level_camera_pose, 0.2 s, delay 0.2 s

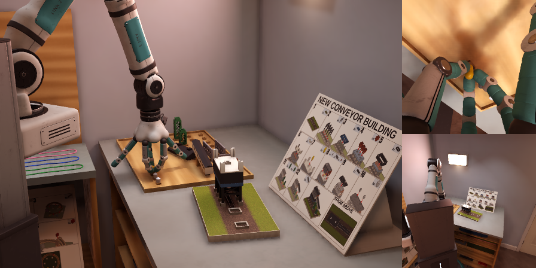R -156 629 1668, 0 100 0, 30 0 -95, 9, tips 0 -11 146, 108 -35 134, 7 10 146, -8 11 146, -109 -35 133. Base. Camera 661, -1 30 95, 100 2 0
R461657667500600500530500405009t500500500i500500500m500500500r500500500l500500500 B500500500

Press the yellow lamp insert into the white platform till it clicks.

R461654667500600500530500405000t500514492i493502506m492489492r508489493l508503507
